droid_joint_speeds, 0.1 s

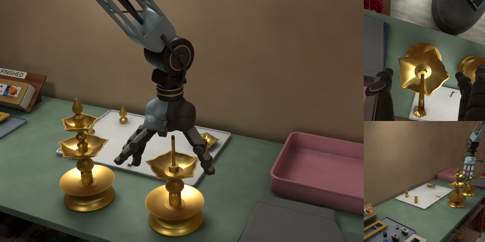R joints -4 24 -4 119 4 38 -131, 616 8 173, 0 1 -100, -62 79 1, 152, tips 0 -91 177, 30 123 159, 0 90 178, -30 122 159. Torso joints 487. Base. Camera 47 -746 780, 55 69 -46, 78 -63 -2

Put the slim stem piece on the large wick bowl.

[-0.02, -0.01, 0.00, -0.02, 0.00, 0.02, 0.02, 0.00, 0.000, 0.010, -0.007, 0.000, 0.000, 0.000, 0.000, 0.000, 0.000, 0.000, 0.000, 0.000, 0.000, 0.000, 0.000, 0.00]
